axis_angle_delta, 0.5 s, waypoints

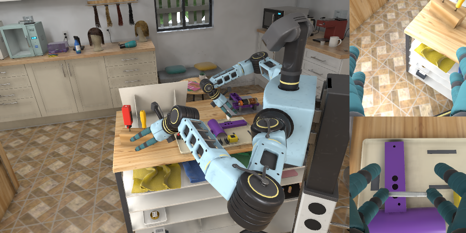R 361 -385 123, -51 -37 -78, -60 80 1, 63, tips 19 -40 131, 19 39 131, -19 32 131, -19 -33 132. L 463 277 315, 75 -25 -61, -32 -95 0, 112, tips 19 66 131, 19 -66 131, -19 -66 131, -19 66 131. Base. Camera 3 915 793, 43 -77 -46, -89 -46 -6

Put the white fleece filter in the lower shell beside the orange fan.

right position: 0.6 -15.4 2.7; rotation: -0.83 -0.13 0.54 0.9; gripper: 6.3; thumb: 0.0 0.1 0.0; index: 0.0 0.0 0.0; middle: 0.0 -1.6 -0.3; ring: 0.0 1.6 -0.3
left position: 0.0 -0.1 0.0; rotation: 0.71 -0.37 0.60 0.1; thumb: 0.0 0.0 0.0; ring: 0.0 0.0 0.0
base: 0.0 0.0 0.0
